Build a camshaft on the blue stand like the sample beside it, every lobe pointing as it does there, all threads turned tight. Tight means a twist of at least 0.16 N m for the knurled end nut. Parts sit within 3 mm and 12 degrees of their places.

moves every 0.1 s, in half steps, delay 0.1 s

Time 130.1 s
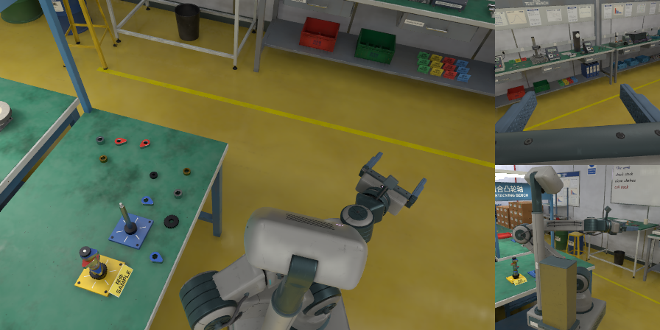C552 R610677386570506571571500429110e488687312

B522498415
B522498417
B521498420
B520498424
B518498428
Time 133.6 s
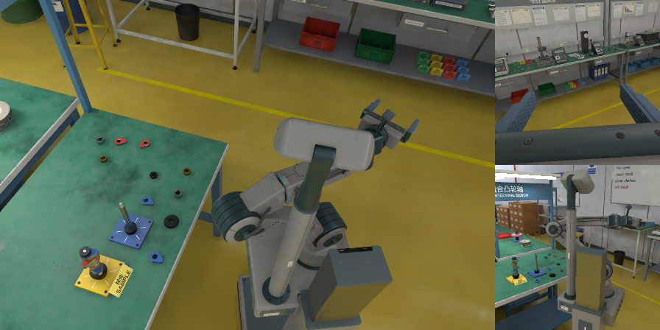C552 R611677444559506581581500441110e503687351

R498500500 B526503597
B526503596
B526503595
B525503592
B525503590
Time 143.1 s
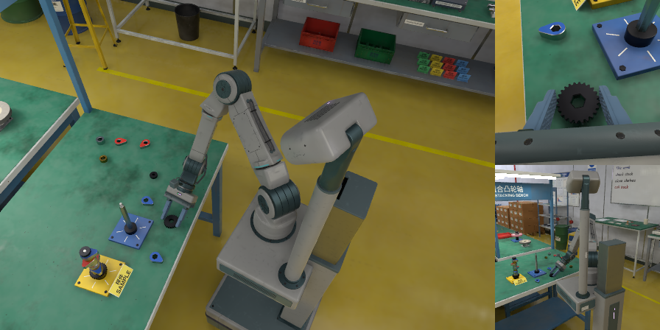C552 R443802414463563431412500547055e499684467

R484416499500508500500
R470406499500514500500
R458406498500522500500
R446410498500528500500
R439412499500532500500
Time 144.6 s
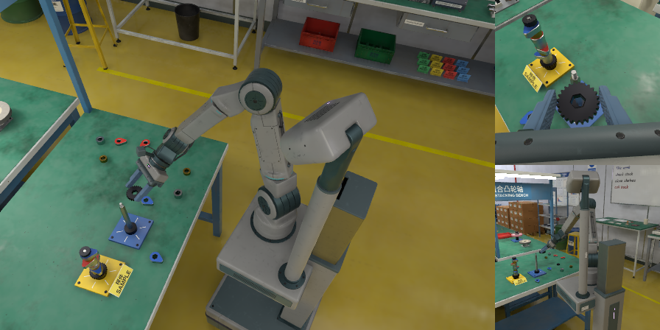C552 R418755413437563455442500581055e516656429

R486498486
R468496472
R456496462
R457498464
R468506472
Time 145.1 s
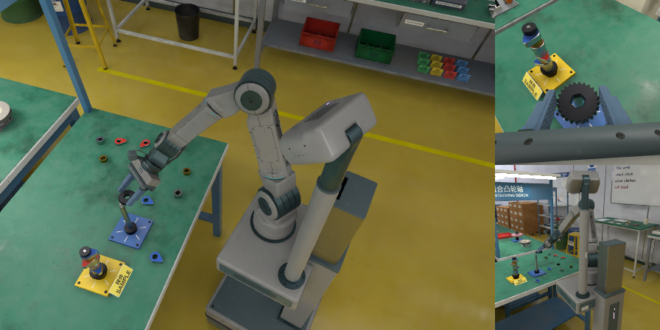C552 R410755406437563455442500581055e511658431

R480516483
R491524492
R499528499
R503530500
R501530501
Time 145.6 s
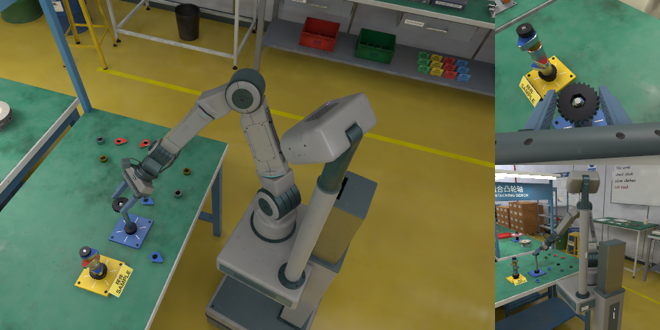C552 R407761404437563455442500581055e505661435

R500538500e476522533
R503552500
R503572500
R503588500
R503594500
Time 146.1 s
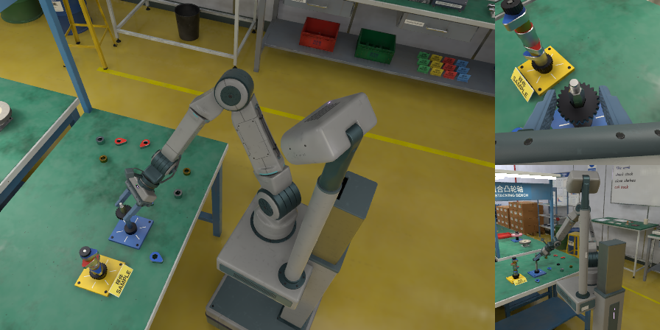C552 R407776404436562455442500581055e495670444

R504588499
R503576500
R503562500
R504542499501500499500
R503526500
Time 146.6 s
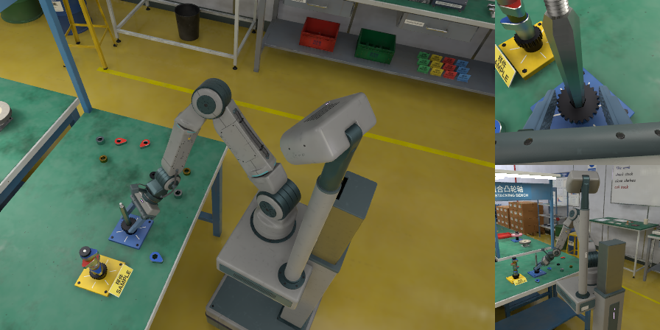C552 R407793404436562455442500582055e483679446

R504512499
hold
hold
R504500499500500500519
R507498501
R521492512
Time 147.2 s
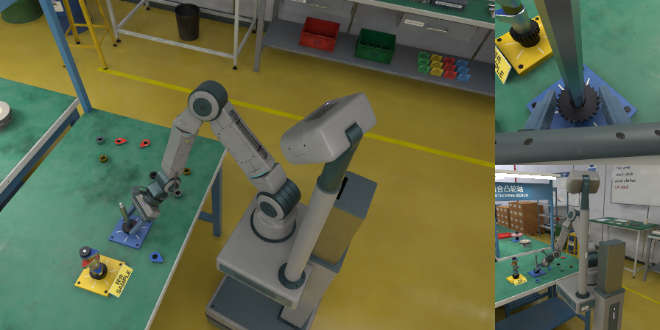C552 R407796404436563455442500582069e480681445

R536482526
R557474544e556472526
R571472556
R579478568
R577486575497498500500
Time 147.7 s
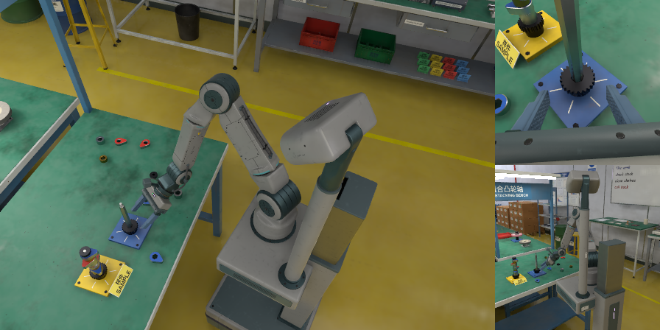C552 R420791414436563455442499582074e494674451

R575496581497496500500
R572504584500496500486
R566506584500496500500
R565506580
R556506571500498500500
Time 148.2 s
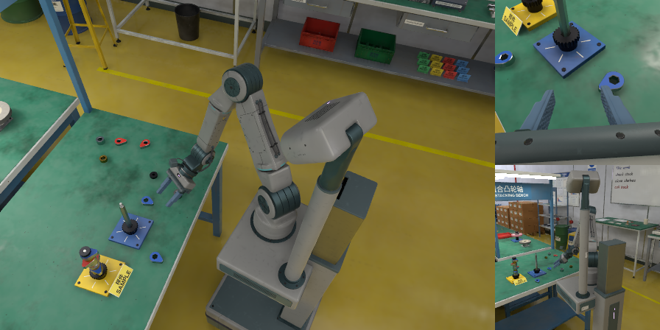C552 R439791435437563453440500580060e508672459

R548504560500498500500
R536504543500498500500
R526504531
R513502515
R503500506
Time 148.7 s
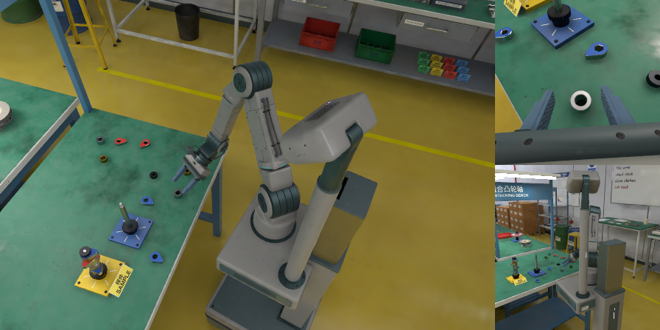C552 R449792447438562453439500579060e512673462

hold
hold
R493516496
R486534489
R481544488
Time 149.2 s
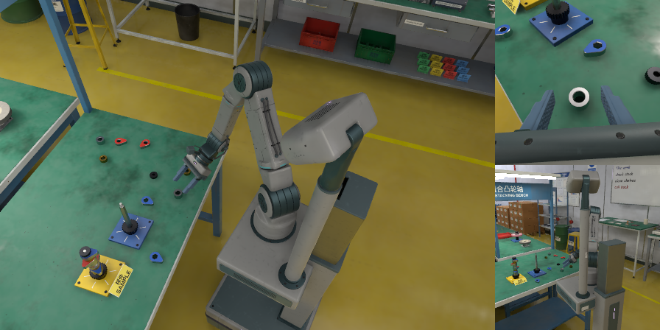C552 R449794447438563453439500579060e512674463

R483542489
R487534490
R491524492
R496514496
R499508499500500500460
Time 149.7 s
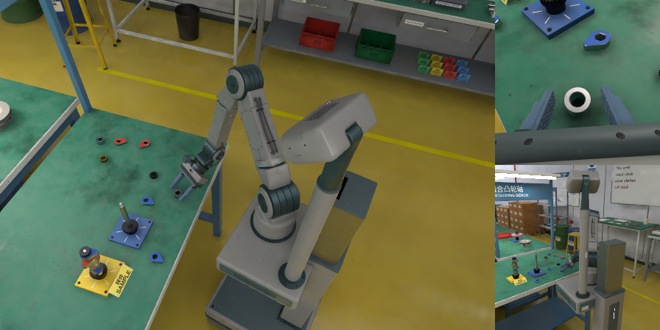C552 R445803444438562452439500579060e506682470

R500504500500500500460
R500502500500500500460
R500500500500500500467
hold
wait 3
R500480500
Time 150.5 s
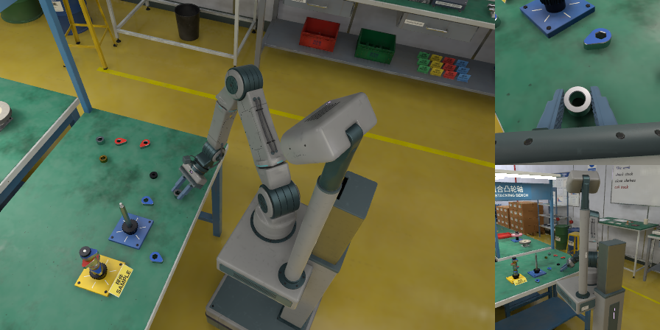C552 R445803444438562452439500579033e506683471

R499456499
R493430490
R486416480500502500500
R473412465500506500500
R461416451500508500500
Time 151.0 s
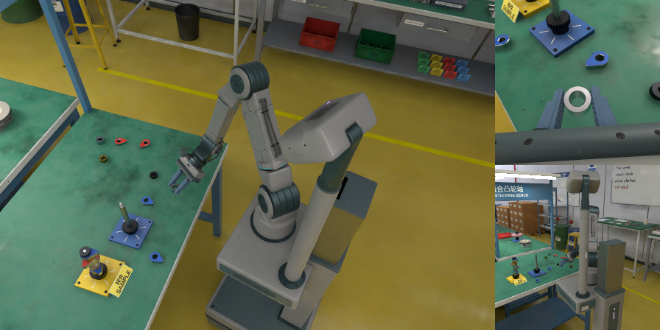C552 R442786440437563454441500581033e511669455

R451424438500510500500
R448430436500510500500
R448434433499510501500
R448434433499512501500
R448436436500512500500
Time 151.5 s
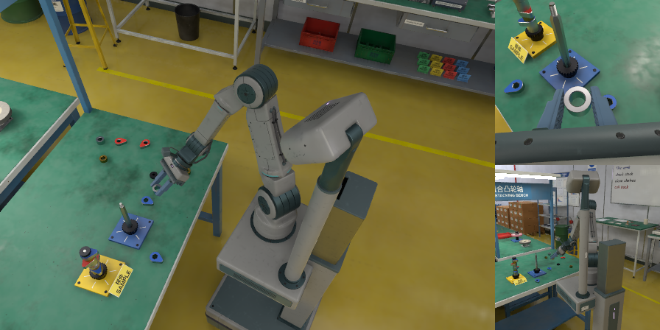C552 R429768424433562460449500586033e514658434

R452438440500510500500
R458446448500508500500
R464454457501506501500
R474466466501506501500
R481474476
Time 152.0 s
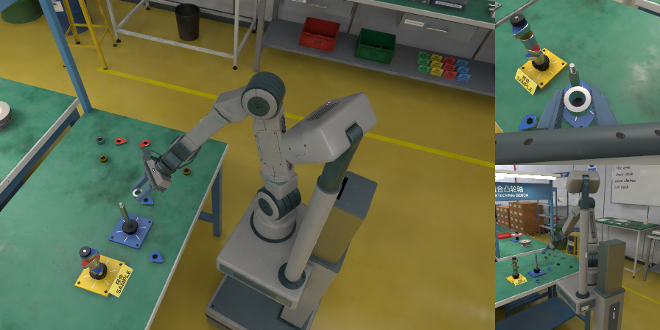C552 R419756412431563465454500589033e517655423

R490486487
hold
hold
hold
R481500490
R459500479
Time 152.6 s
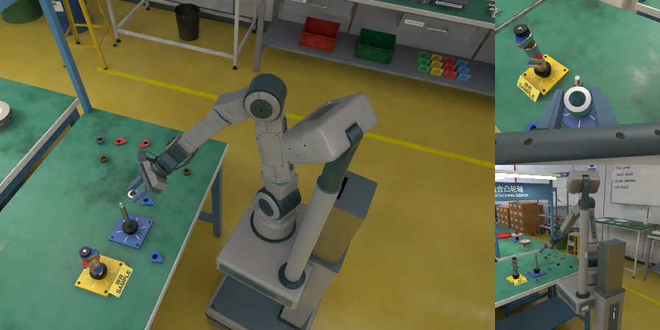C552 R417754409430563465455500590033e518654421

R447506474e462516530
R454512478
R473522488
R489532495
R499542499
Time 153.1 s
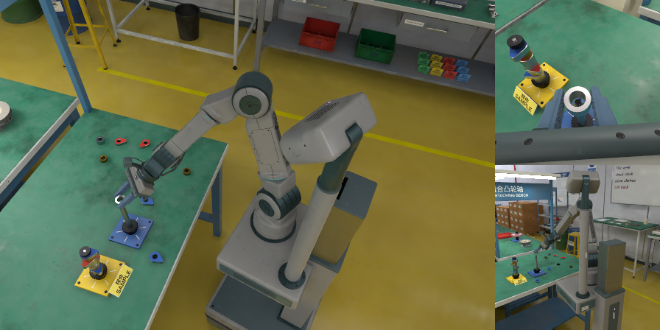C552 R407757404430562465455500589033e508658427

R501548501
R503562500
R503578500
R503592500
R503596500
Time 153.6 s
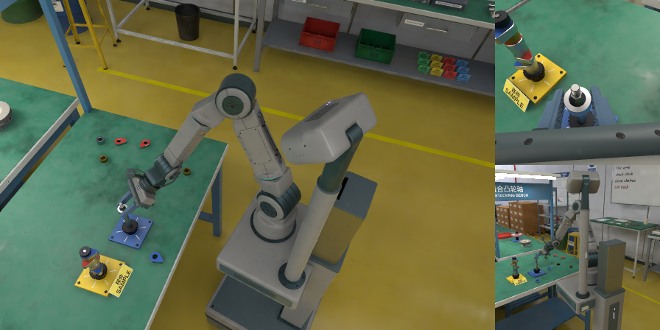C552 R407773404430562465455500589033e494665431

R503586500
R503570500
R503548500
R503532500
R503514500
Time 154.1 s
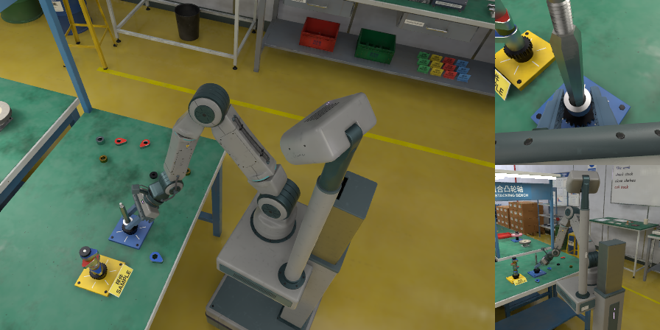C552 R406791404430562465455499590033e480675433

hold
hold
R504500501500500497540
R507498501500500497540
R520490508500500500524e517490511
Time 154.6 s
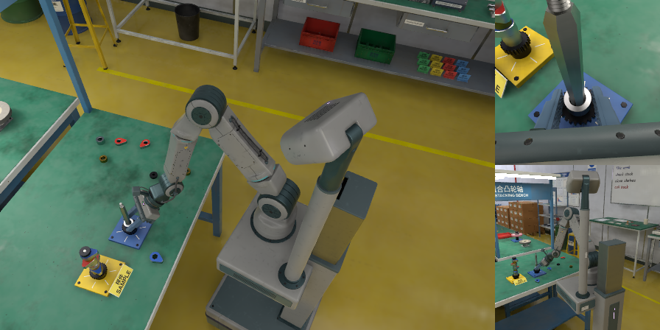C552 R407793404430563465455500590068e480675433

R538484518
R557478527
R567476523500496500500
R564482503499490501500
R555490478499484501500
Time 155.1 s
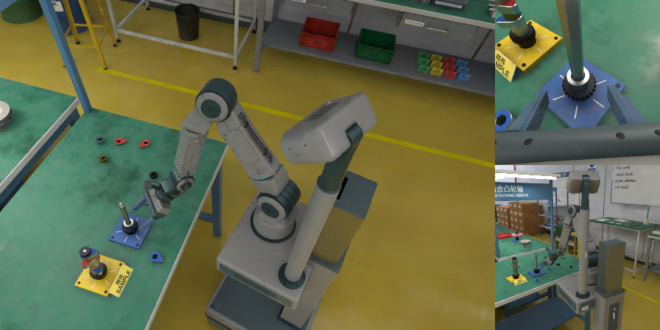C552 R419788409431562464454500589077e490669436

R543504447500474500500
R537512422500466500500
R533516409497464500500
R528516410499464501500
R526514422499468501500
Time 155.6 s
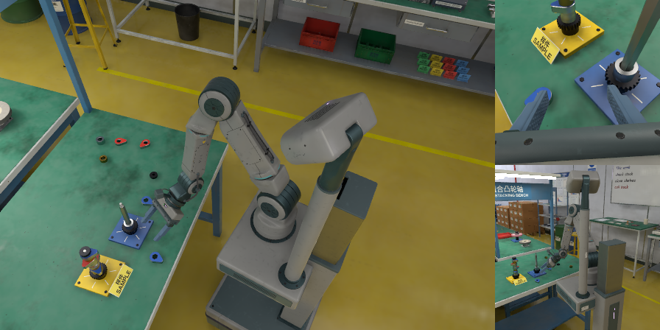C552 R430790392441562447433500574077e486671434

R522512435500474500500
R518510450499480499500
R512508464500484500500
R505504480
hold
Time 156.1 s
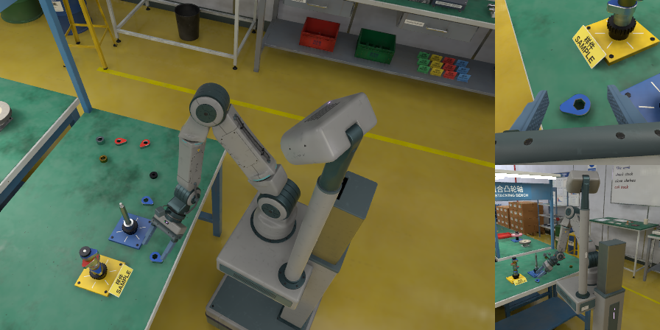C552 R434793378453562437420500560077e482673432

hold
hold
R501516501
R501530499500498500500
R500540497e463538517
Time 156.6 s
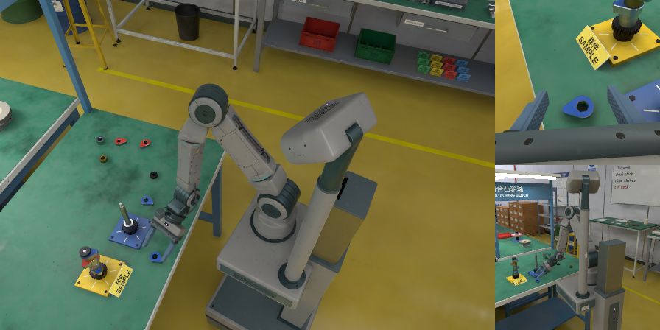C552 R435795378453561437420500560077e479676433

R499538496e465538513
R500532497e472530506
R499522496e479522499
R497512497e489512500
R499506499500500500460e493508502
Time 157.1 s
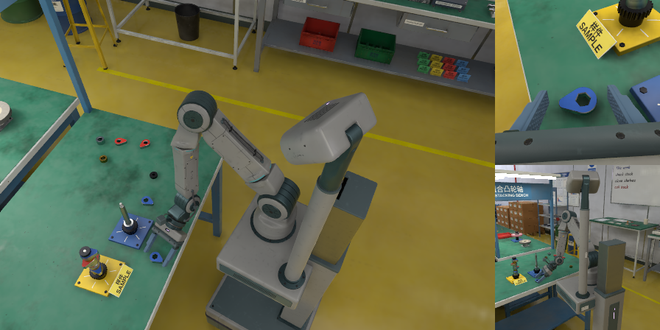C552 R434803377453561436419500559077e472683435

R501504499500498500460e497504500
R503502500500500500460e497502500
R501502501500500500460e499502499
R500502500500500500490
R500502500500500500490
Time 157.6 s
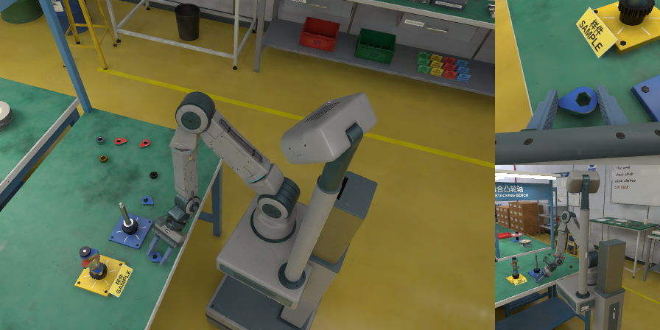C552 R434803377453561436419500559051e472683435

R500502500500500500490
hold
hold
R500478500
R499452501500502500500
R496420507500506500500
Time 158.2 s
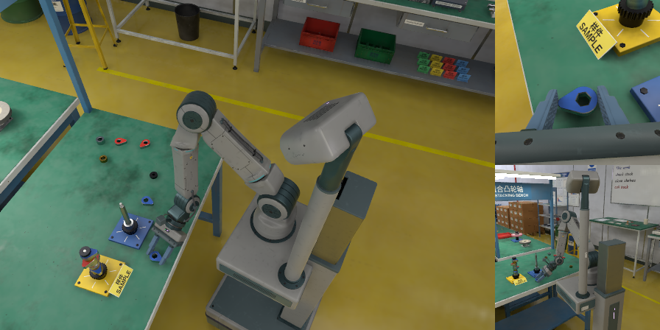C552 R434799377453561436419500559051e476679434

R492402517500508500500
R482392530500510500500
R475394543500512500500
R467402557499516501500
R463410567499518501500
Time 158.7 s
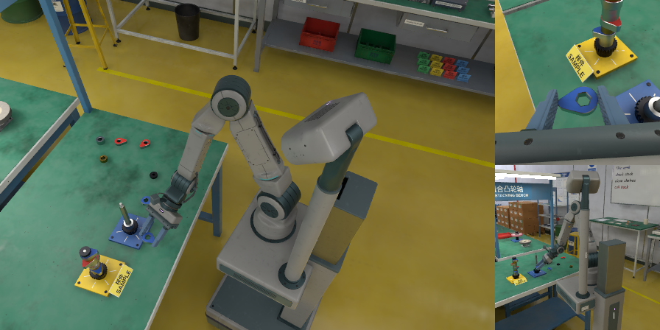C552 R429774385447562442426500567051e502661428

R459422577499520501500
R457432581500520500500
R460446576499518499500
R466456564500514500500
R474466550500512500500
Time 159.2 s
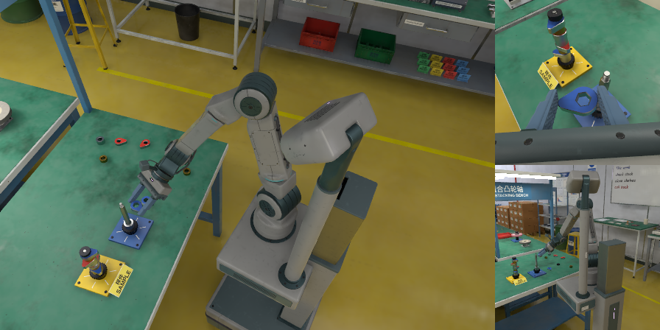C552 R420757404439561450437500578051e513656424

R482474536500508500500
R490486519
hold
hold
hold
R483500486500502500500
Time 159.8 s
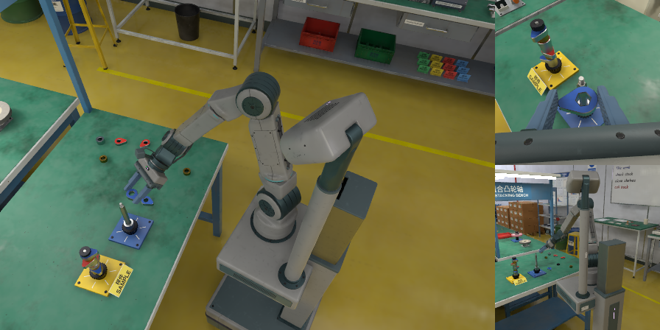C552 R417754409437561452440500580051e514656424

R467500474
R459502468
R466506472
R477514483
R490522490
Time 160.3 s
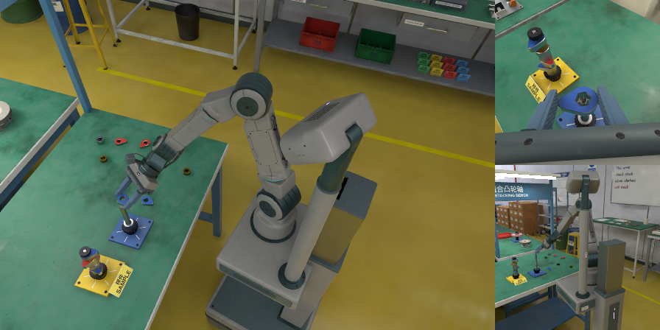C552 R409755403437562453440500580051e508658426

R496526496
R499530499
R500530500
R501534501
R503544500
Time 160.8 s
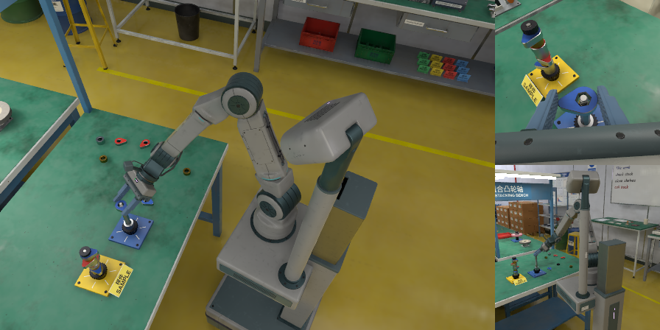C552 R408762402437561453440500580051e503661430

R501560499
R503574500
R503578500
R503572500
R503558500
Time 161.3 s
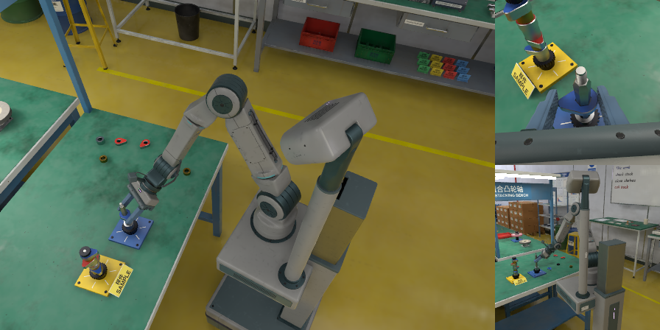C552 R408779402436561453440500580051e490670437

R503542500
R503528500
hold
hold
hold
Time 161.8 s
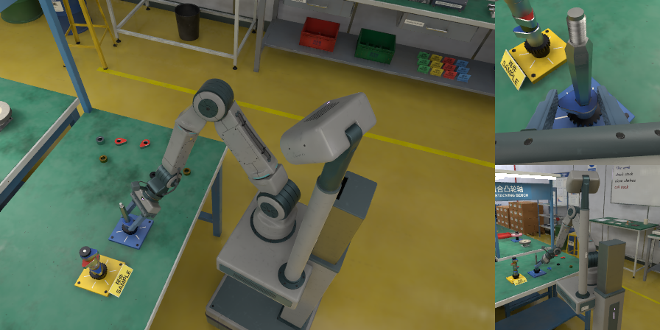C552 R408787402436561453440500580051e485674438

R503498500500500500519
R507496501
R520490514e520490511
R534484528
R549478545
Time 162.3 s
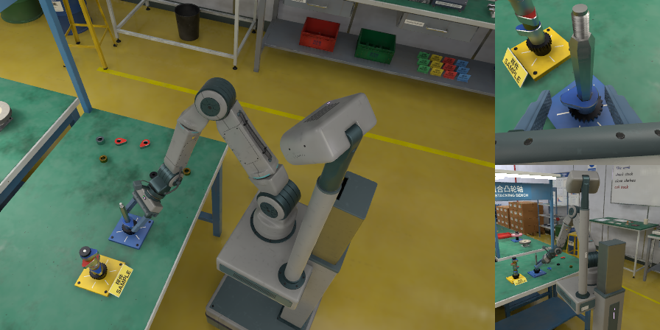C552 R412786405436561453441500580070e488672440

R553476552500502500500
R532482562499508501500
R505490569499514501500
R470502580499522501500
R445510586499528501487
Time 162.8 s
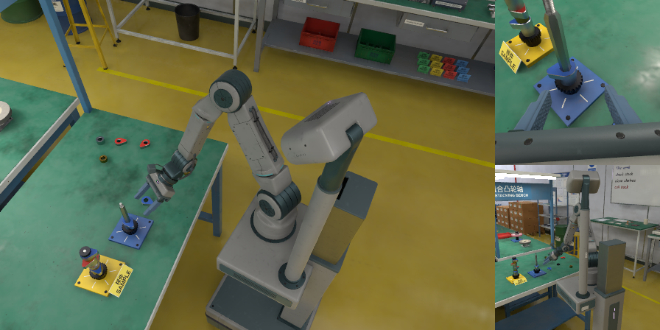C552 R417782422431560459448500586070e496669443

R429516593497534503500
R426516596499534504500
R426514596500534503500
R426514596500534503500
R426516596500536503500
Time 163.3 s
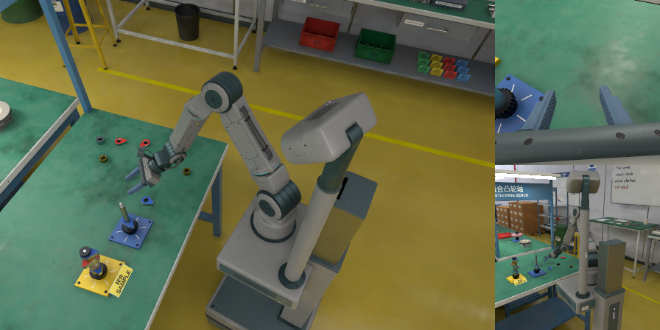C552 R398786446421558480475500597057e488677449

R426516599501536504500
R428514597501534504500e461540512
R428514597501534504500e461542509
R432516596501534504500
R433514589501532504500
